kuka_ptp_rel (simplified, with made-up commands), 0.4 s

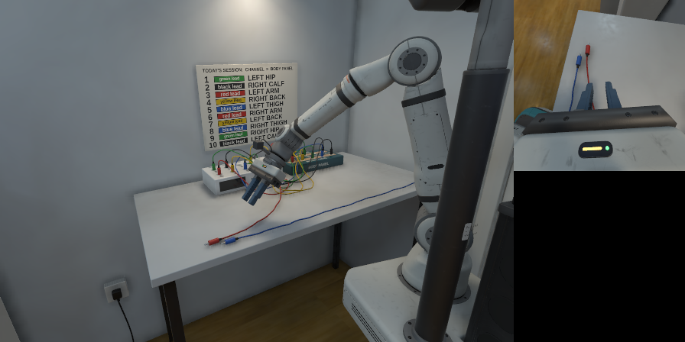R joints -42 10 118 57 47 67, 333 427 84, -19 65 -73, 91 40 11, 23. Torso joints 271. Base. Camera -399 573 427, 92 -22 -32, -24 -97 -4

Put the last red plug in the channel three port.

PTP_REL {A1 -8.83, A2 3.56, A3 2.38, A4 16.92, A5 -6.43, A6 -2.56}
